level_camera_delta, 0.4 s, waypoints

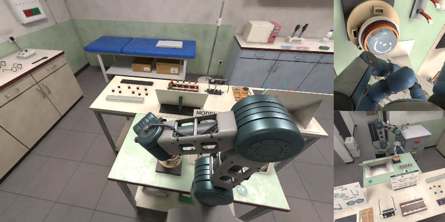R 16 555 355, 26 90 35, 68 -43 60, 16, tips 0 15 139, 126 0 136, 0 50 158, 24 0 99. Base. Camera 733, 0 69 72, 100 0 0

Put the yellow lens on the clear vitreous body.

R492501472501490502485t500501500i500500500m500493499r500500500 B500500500
